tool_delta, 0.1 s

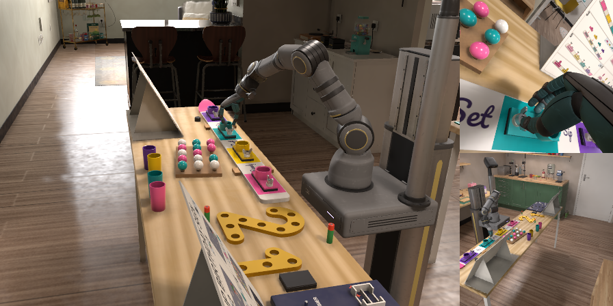R 9 515 1629, 5 100 1, -98 4 20, 18, tips 13 24 105, 18 55 105, 3 55 105. Base. Camera 589, 1 36 93, 100 -2 0

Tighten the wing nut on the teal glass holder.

R499498499510494422499t500500500m500500500 B500500500
